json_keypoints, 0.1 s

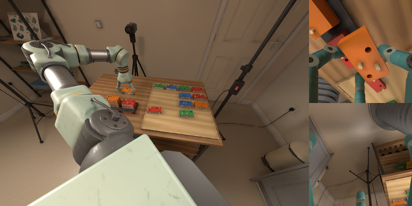R 312 -247 295, 0 0 -100, 0 100 0, 142, tips 0 -82 147, 71 41 147, -71 41 147. L 242 625 133, 0 0 -100, 71 70 0, 56, tips 0 39 147, 29 -18 146, -29 -18 146. Base. Head 55 45. Camera 70 68 575, 40 58 -71, 82 -57 0
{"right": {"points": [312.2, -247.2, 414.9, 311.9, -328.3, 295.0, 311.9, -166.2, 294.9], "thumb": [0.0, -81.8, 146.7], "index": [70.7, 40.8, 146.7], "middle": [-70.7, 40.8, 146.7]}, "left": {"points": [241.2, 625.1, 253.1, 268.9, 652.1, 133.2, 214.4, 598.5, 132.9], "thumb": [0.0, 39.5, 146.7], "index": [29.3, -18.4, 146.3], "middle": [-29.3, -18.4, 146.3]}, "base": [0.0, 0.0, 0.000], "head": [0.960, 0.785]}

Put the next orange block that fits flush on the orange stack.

{"right": {"points": [312.1, -247.3, 415.0, 312.0, -328.3, 295.0, 311.9, -166.2, 295.0]}, "left": {"points": [173.6, 648.5, 258.5, 195.5, 670.6, 138.6, 152.4, 626.5, 138.4], "thumb": [0.0, 32.3, 144.9], "index": [28.1, -13.9, 145.8], "middle": [-28.0, -13.8, 145.7]}}
